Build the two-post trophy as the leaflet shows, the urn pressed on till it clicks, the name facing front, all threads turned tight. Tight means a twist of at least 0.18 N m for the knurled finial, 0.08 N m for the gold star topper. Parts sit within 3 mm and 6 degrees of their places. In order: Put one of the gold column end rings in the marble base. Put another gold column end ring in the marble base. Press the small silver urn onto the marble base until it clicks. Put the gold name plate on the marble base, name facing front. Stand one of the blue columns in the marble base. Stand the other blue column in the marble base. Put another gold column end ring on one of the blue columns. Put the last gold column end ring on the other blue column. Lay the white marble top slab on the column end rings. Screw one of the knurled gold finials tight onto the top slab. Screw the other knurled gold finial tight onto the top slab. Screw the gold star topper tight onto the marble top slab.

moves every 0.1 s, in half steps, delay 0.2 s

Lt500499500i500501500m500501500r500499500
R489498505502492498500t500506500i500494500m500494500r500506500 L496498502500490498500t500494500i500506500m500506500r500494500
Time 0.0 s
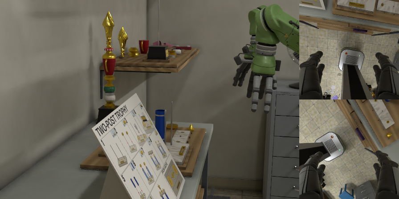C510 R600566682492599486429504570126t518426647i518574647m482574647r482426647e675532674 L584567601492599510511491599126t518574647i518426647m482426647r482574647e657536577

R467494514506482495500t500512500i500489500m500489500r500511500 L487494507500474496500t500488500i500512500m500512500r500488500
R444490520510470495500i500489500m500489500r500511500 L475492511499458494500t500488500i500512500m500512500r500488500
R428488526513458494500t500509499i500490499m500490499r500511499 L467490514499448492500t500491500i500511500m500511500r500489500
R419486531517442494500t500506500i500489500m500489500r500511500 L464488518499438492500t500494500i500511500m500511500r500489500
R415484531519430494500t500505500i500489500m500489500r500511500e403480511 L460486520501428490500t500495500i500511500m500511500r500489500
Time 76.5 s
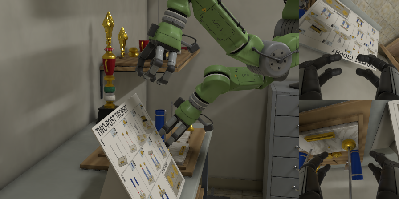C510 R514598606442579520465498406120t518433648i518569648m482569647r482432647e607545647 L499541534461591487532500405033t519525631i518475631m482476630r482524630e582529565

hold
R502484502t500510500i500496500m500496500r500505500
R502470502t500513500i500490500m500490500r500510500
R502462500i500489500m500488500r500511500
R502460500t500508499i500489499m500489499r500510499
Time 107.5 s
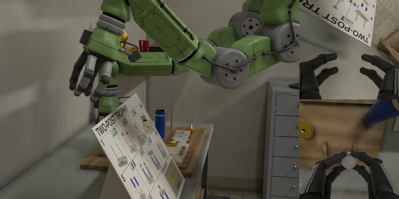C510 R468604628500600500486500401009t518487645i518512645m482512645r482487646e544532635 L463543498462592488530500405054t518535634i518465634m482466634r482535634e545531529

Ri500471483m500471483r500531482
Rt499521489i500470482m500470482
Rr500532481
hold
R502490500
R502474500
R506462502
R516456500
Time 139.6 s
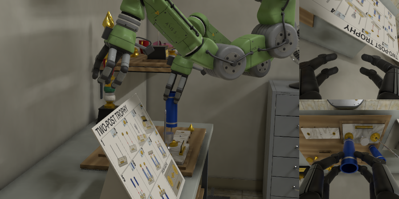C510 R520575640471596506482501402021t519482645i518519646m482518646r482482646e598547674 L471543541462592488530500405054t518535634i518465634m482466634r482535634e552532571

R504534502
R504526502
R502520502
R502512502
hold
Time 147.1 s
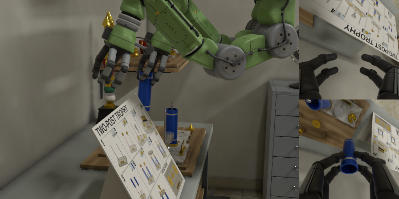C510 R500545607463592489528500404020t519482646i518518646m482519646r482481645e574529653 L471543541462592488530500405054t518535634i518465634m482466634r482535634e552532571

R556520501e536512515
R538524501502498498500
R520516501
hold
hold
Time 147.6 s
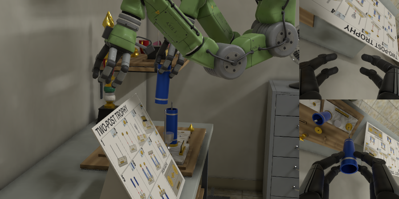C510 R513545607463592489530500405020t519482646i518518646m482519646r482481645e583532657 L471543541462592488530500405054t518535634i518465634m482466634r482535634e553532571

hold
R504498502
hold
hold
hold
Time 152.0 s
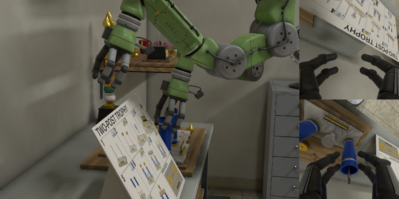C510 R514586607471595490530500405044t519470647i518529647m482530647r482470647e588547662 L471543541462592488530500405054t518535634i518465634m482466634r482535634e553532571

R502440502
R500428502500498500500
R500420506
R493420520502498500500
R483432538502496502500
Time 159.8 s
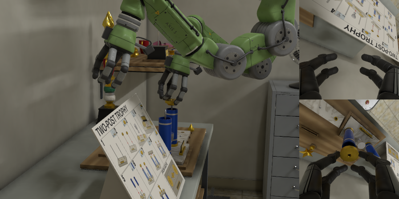C510 R517572638469594486542500409041t519472647i518529646m482511642r482488642e599548677 L471543541462592488530500405054t518535634i518465634m482466634r482535634e552532571

R502518502
R502516502
R502516502
hold
hold
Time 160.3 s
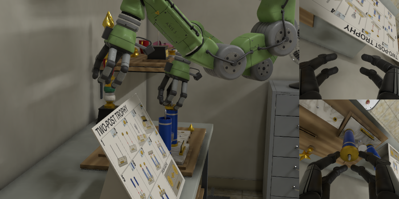C510 R516577638469594486542500409041t519472647i518529646m482511642r482488642e600549677 L471543541462592488530500405054t518535634i518465634m482466634r482535634e552532571

hold
Rt500510498i500485497
Rt500503499i500495499
Rt500499500i500501500m500501500r500499500
Rt500499500i500501500m500502500r500498500
Rt500498500i500502500m500503500r500497500
Rt500498500i500502500m500503500r500497500
Rt500494500i500506500m500509502r500491502
Rt500493500i500508500m500518503r500483503
Rt500496500i500505500m500518504r500482504
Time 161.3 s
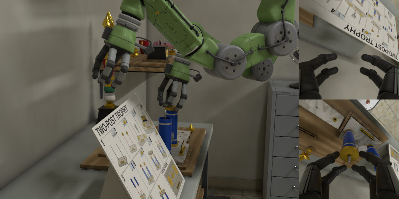C510 R516577638469594486542500409049t519468647i518533647m482515642r482485642e600550677 L471543541462592488530500405054t518535634i518465634m482466634r482535634e552532571

Ri500501500m500515503r500486503
Ri500498500
Rr500496501
Rm500502500
hold
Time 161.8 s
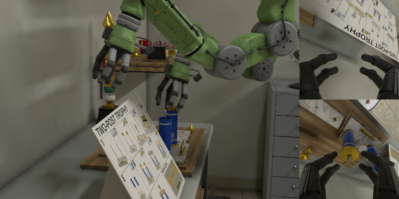C510 R516577638468594486542500409056t519464647i518536647m482535647r482465647e600550677 L471543541462592488530500405054t518535634i518465634m482466634r482535634e552532571

hold
R510480504t499499500i500501500m500502500r500498500
R516462510
R518454520500502500500
R519460534500508500500
R517476556500516500500
R512494576500524500500
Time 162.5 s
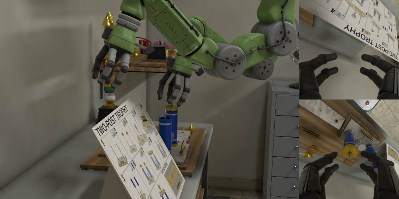C510 R519570641468594486540500409058t518463647i518537647m482536647r482464647e602548678 L471543541462592488530500405054t518535634i518465634m482466634r482535634e552532571

R500510588500530500500
R488522594500532500500
R474530593502534500500
R466536591502534500500
R460540587502534500500
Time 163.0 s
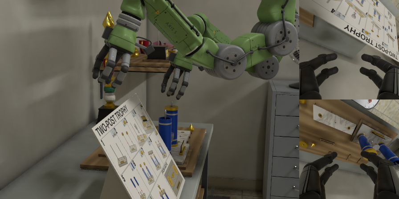C510 R519571663466594493517499402058t518463647i518537647m482537647r482464647e607549681 L471543541461592488530500405054t518535634i518465634m482466634r482535634e552532571

R458544585502534500500
R456544583500534500500
R454544583500534502500
R454542583502534502500
R454542583502534500500
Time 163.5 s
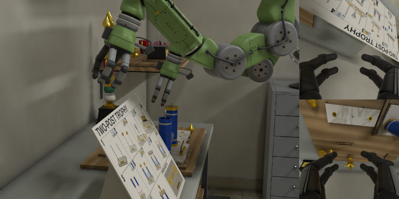C510 R508583686466594504487499401058t518463647i518537647m482537647r482463647e600552682 L471543541461592488530500405054t518535634i518465634m482466634r482535634e552532571

R454544583502532500500
R454544581502532502500
R456542579500532502500
R460538575500530502500
R464534567502526502500
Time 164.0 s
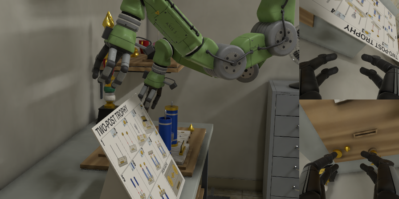C510 R495595708469594514458500409058t518463647i518537647m482537647r482463647e588551686 L471543541461592488530500405054t518535634i518465634m482466634r482535634e552532571

R469528555502522502500
R477520543502518502500
R483514532500514502500
R490508518
hold
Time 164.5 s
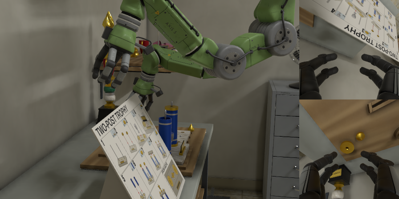C510 R487603723473594520440500420058t518463647i518537647m482537647r482463647e578549691 L471543541462592488530500405054t518535634i518465634m482466634r482535634e553532571

hold
hold
hold
hold
hold
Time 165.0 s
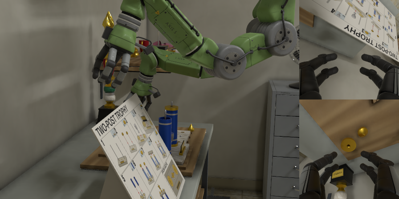C510 R486603725473594521438499421058t518463647i518537647m482537647r482463647e578549691 L471543541462592488530500405054t518535634i518465634m482466634r482535634e553532571

hold
R500498500
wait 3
R504514500500502500500
R506530498
R506534498
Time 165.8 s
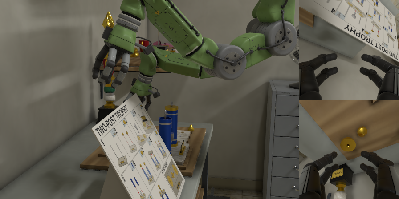C510 R486605724473594521438500422058t518463647i518537647m482537647r482463647e578549691 L471543541462592488530500405054t518535634i518465634m482466634r482535634e553532571

R506532500502502500500
R504528500
R502520500500500500500
R502510500
R502502502
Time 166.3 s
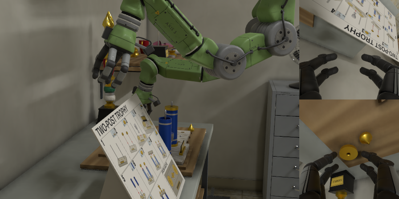C510 R487613724474594522437500422058t518463647i518537647m482537647r482463647e578550691 L471543541462592488530500405054t518535634i518465634m482466634r482535634e552532571

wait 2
Rt500503500i500497500m500497500r500503500
Rt500509500i500492500m500492500r500509500
Rt500512500i500488500m500488500r500512500
Rt500511500i500488500m500488500r500512500
Rt500503499i500495499m500495499r500505499
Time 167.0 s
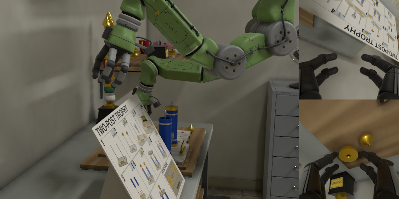C510 R487613724474594522437500422049t518468647i518533647m482533647r482468647e578550691 L471543541462592488530500405054t518535634i518465634m482466634r482535634e553532571

Rt500506498i500489497m500493498r500508497
Rt500511496i500482494m500489495r500512495
Ri500483495m500489496
Rt500515496i500481495m500489497r500510497
Rm500494499
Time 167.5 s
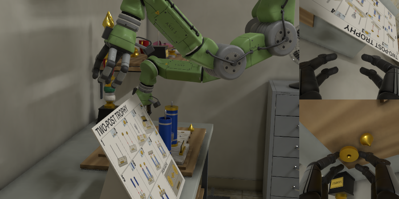C510 R487613724474594522437500422041t518471647i518529646m482518644r482483644e578550691 L471543541462592488530500405054t518535634i518465634m482466634r482535634e552532571

Rm500497500r500503500
hold
hold
R502480500
R502460498
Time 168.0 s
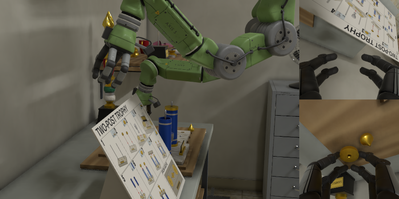C510 R487613724474594522437500422041t518472647i518529646m482511642r482490642e578550691 L471543541462592488530500405054t518535634i518465634m482466634r482535634e553532571

R504452490500498500500
R507454480500494500500
R509450462500490500500
R513446446500488500500
R516440434500486500500
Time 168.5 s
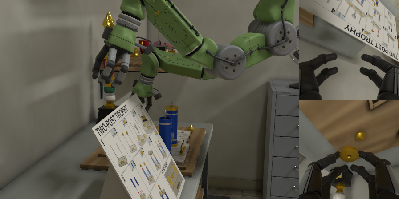C510 R488602719472594521441500420041t518472647i518529646m482511642r482490642e580550689 L471543541462592488530500405054t518535634i518465634m482466634r482535634e553532571

R516434426500484498500
R516430422500482498500
R516430422498482498500
R518432422498482498500
R518430422500482500500
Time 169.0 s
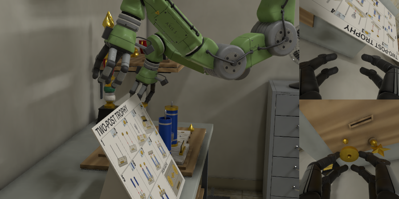C510 R491584700470594517453500412041t518472647i518529646m482511642r482490642e584549684 L471543541462592488530500405054t518535634i518465634m482466634r482535634e552532571

R518430422500482500500
R518430422498482498500
R518434418498482498500
R518440414500480498500
R520452409500480498500
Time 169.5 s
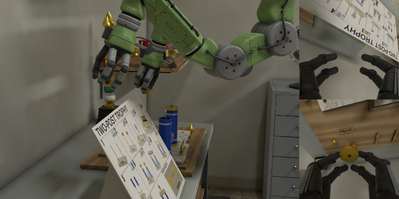C510 R496566678467594511468500405041t518472647i518529646m482511642r482490642e583545679 L471543541462592488530500405054t518535634i518465634m482466634r482535634e552532571

R522464403498480500500
R523476399498480500500
R523488399500480500500
R523502399500482498500
R521510399498482498500
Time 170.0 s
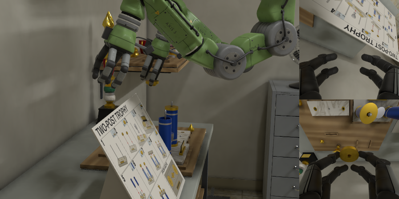C510 R501557652466594506486501401041t518472647i518529646m482511642r482490642e583541672 L471543541462592488530500405054t518535634i518465634m482466634r482535634e552532571

R521516399498482500500
R523518399498482500500
R524518401498482500500
R522516407498482500500
R520514419498484500500
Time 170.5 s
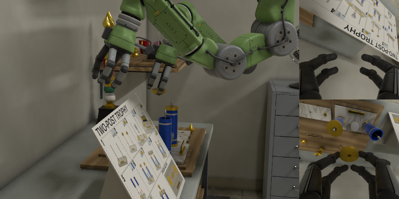C510 R506562624466594500502501400041t518472647i518529646m482511642r482490642e582541662 L471543541462592488530500405054t518535634i518465634m482466634r482535634e552532571

R516512434498488500500
R513510448498490502500
R509506462498492502500
R507502480
hold
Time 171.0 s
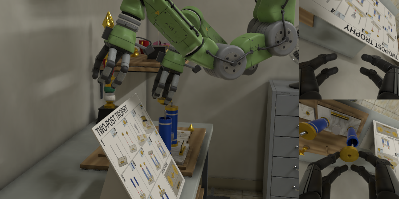C510 R509565607466594496513501401041t518472647i518529646m482511642r482490642e582541656 L471543541462592488530500405054t518535634i518465634m482466634r482535634e552532571

hold
hold
hold
hold
hold
R502508502
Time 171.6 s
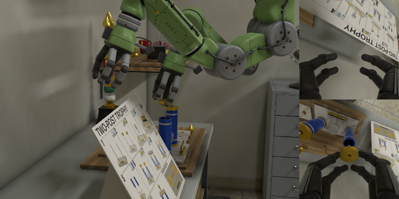C510 R510565606466594496513500401041t518472647i518529646m482511642r482490642e582541656 L471543541462592488530500405054t518535634i518465634m482466634r482535634e552532571

R502518504
R502522504
R502520504
R502518502
R502516502
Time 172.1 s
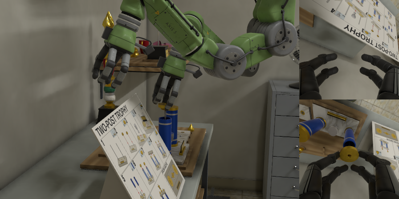C510 R510570606466594496513500401041t518472647i518529646m482511642r482490642e583543657 L471543541462592488530500405054t518535634i518465634m482466634r482535634e552532571

R502518502
R502518502
R502518502
R504518502
R504516502
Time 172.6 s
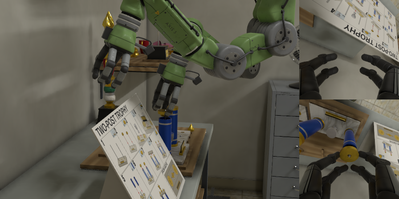C510 R509575606466594496513500401041t518472647i518529647m482511642r482490642e584545658 L471543541462592488530500405054t518535634i518465634m482466634r482535634e552532571

R502514502
R502508502
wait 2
Rt500507498i500490498
Rt501500500i500499500
Rt500499500i500501500m500501500r500499500
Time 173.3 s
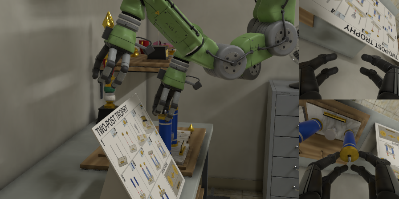C510 R510578606466594496513500401043t518471647i518530647m482511642r482490642e584546658 L471543541462592488530500405054t518535634i518465634m482466634r482535634e552532571

Rt500498500i500501500m500502500r500498500
Rt500498500i500502500m500503500r500497500
R502500500t500497500i500502500m500504500r500496500
Rt500492500i500509500m500516503r500484503
Rt500494500i500507500m500519504r500480504
Rt500497500i500504500m500518504r500481504
Ri500499500m500511502
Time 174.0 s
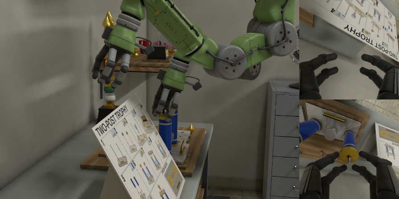C510 R510578606466594496513500401057t518464647i518537647m482524645r482477645e584546658 L471543541462592488530500405054t518535634i518465634m482466634r482535634e552532571

Rr500494501
Ri500498500m500503500r500497500
hold
hold
R510478504t500495500i500505500m500506500r500494500
R518460506500498500500t500494500i500506500m500507500r500493500
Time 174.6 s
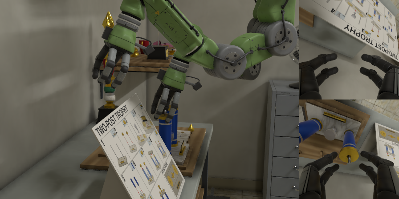C510 R510578606466594496513500401056t518464647i518536647m482535647r482465647e584546658 L471543541462592488530500405054t518535634i518465634m482466634r482535634e552532571

R526452513500496498500
R533456523500490498500
R543468543502480498500
R554482561502472496500
R560488577502466494500
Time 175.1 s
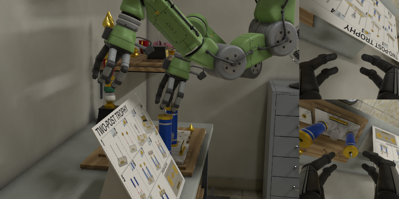C510 R515568610467594493519500402068t518458647i518542647m482542647r482458647e588545662 L471543541462592488530500405054t518535634i518465634m482466634r482535634e552532571

R564490584504462494500
R562498588504458492500
R554512591506456490500
R540530593508454490500
R526544593510452490500
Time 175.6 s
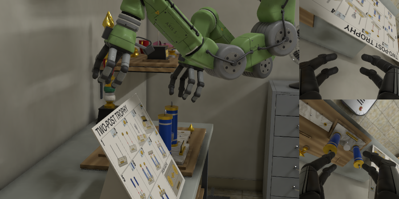C510 R531566630475596485551500414068t518458647i518542647m482542647r482458647e603546678 L471543541462592488530500405054t518535634i518465634m482466634r482535634e552532571

R510560588512454488500
R498570582514458490500
R492576576514460492500
R488576572514460492500
R486574568514462494500
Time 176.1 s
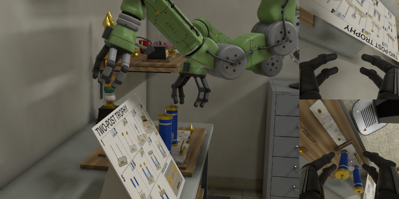C510 R535583655492599487584500445068t518458647i518542647m482542647r482458647e610546682 L471543541462592488530500405054t518535634i518465634m482466634r482535634e552532571

R488572566514464496500
R487564558514468498500
R489554550512472498500
R493542538510478500500
R497530528508486500500
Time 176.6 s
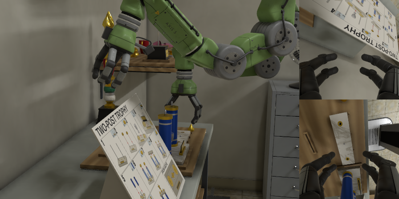C510 R531601672500600497597499475068t518458647i518542647m482542647r482458647e607548682 L471543541461592488530500405054t518535634i518465634m482466634r482535634e552532571

R498514516504492502500
hold
R502500502
hold
hold
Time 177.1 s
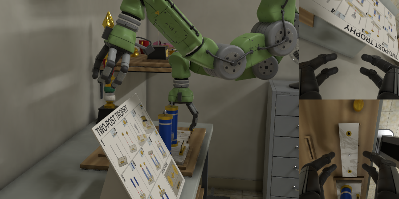C510 R531605676500600500598500482068t518458647i518542647m482542647r482458647e607549682 L471543541462592488530500405054t518535634i518465634m482466634r482535634e552532571

R502514500
R504530500
R504536500
R502534500500502500500
R502530500
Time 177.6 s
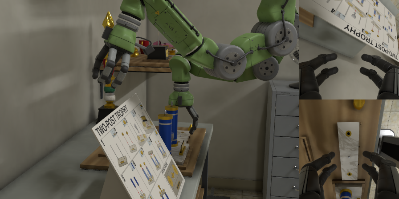C510 R531611675500600500598500481068t518458647i518542647m482542647r482458647e608550682 L471543541462592488530500405054t518535634i518465634m482466634r482535634e552532571

R502522500
R502512502
hold
hold
hold
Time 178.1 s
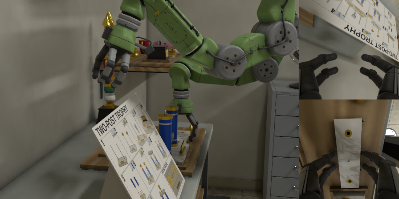C510 R531615675500600500598500481068t518458647i518542647m482542647r482458646e607551682 L471543541462592488530500405054t518535634i518465634m482466634r482535634e552532571

hold
Rt500506500i500494500m500494500r500506500
Rt500511500i500489500m500489500r500511500
Rt500511500i500488500m500488500r500512500
Rt500505499i500492499m500492499r500508499
Rt500510498i500485497m500485497r500515497
Rt500518495i500475493m500475493r500525493
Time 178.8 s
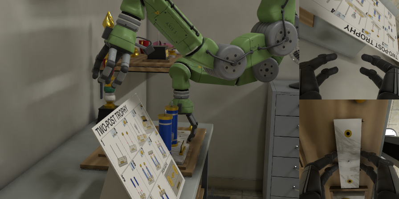C510 R531615675500600500598500481051t518466647i518533646m482534646r482466646e607551682 L471543541462592488530500405054t518535634i518465634m482466634r482535634e552532571

Rt500519495i500474493m500474493r500526493
Ri500475493
Rm500474493
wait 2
R502480500
R502462500
R504450500
R510446498
R520436496
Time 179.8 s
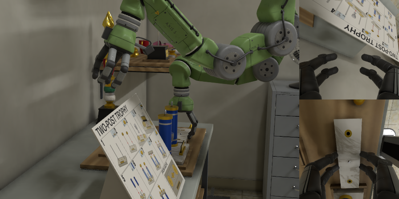C510 R531611675500600500598500481050t518467646i518533646m482533646r482467646e608550682 L471543541462592488530500405054t518535634i518465634m482466634r482535634e552532571

R528426493
R534416491
R538410489
R540404483
R535406473
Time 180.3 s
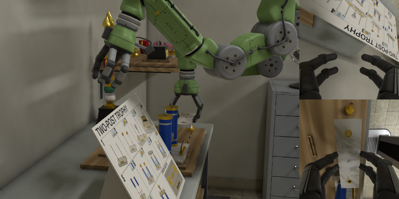C510 R537592674500600500598500481050t518467646i518533646m482533646r482467646e613544683 L471543541462592488530500405054t518535634i518465634m482466634r482535634e552532571

R527414453
R516426434
R502446416
R490466404
R481482398
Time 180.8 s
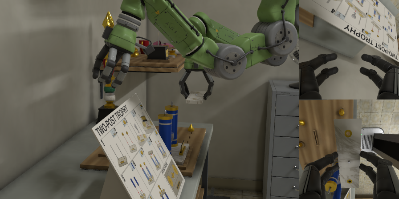C510 R544570662500600500598500481050t518467646i518533646m482533646r482467646e612534683 L471543541462592488530500405054t518535634i518465634m482466634r482535634e552532571

R475492399
R469496399498502500500
R464496403
R452494415
R440494431
